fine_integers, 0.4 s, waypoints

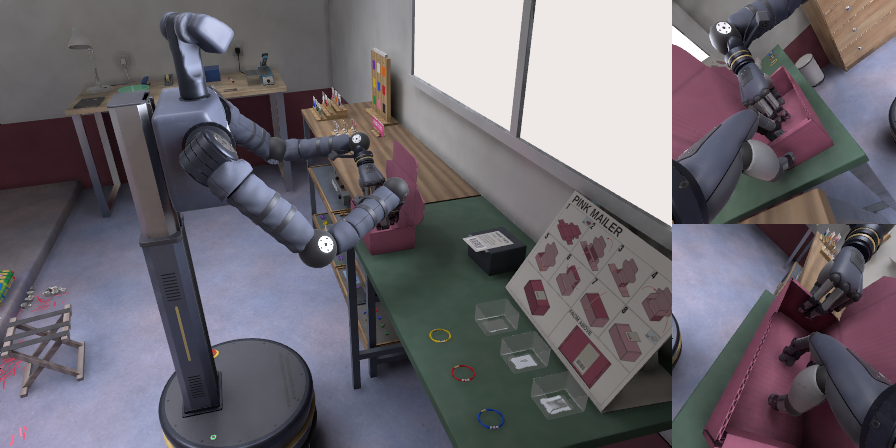R 534 -30 797, 2 0 -100, 8 100 0, 51, tips 13 14 125, 23 80 125, 6 80 125, -10 40 66, -21 39 60. L 532 122 827, 3 -19 -98, -3 98 -20, 4, tips 18 -38 122, 24 -57 125, 6 -58 124, -11 -43 55, -22 -42 51. Base. Camera 131 -1385 1601, 16 87 -47, 98 -21 -6
53406,-2977,79746,1201,31191,-27,5113,1295,1381,12463,2271,8019,12526,626,7968,12529,-988,3964,6583,-2134,3878,5993,53240,12156,82701,-499,30992,-3055,442,1755,-3840,12206,2359,-5742,12454,595,-5822,12408,-1061,-4282,5508,-2200,-4187,5094,0,0,0

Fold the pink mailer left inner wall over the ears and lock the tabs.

53285,-3294,77888,1234,31415,-20,4787,2290,1601,12479,2376,7809,12611,697,7971,12634,-991,3966,6598,-2047,3853,5946,53454,12064,79525,-531,31354,-2293,41,1642,-4979,11806,2197,-5068,12176,597,-5247,12119,-1070,-4303,5590,-2150,-4186,5122,1,0,-1
